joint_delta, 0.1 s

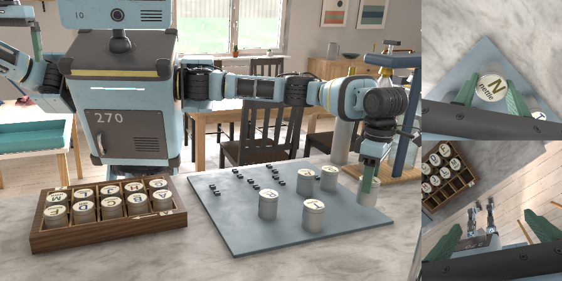R joints 155 42 -81 104 -47 115 -105, 345 -198 390, 0 0 -100, 0 -100 0, 110. L joints 114 76 -81 56 85 -98 -145, 440 701 105, 0 0 -100, 81 -58 0, 46. Torso joints 436. Base. Camera 1223 327 505, -94 -3 -35, -3 100 1

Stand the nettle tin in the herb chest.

L530521526589494441578491 B500500500
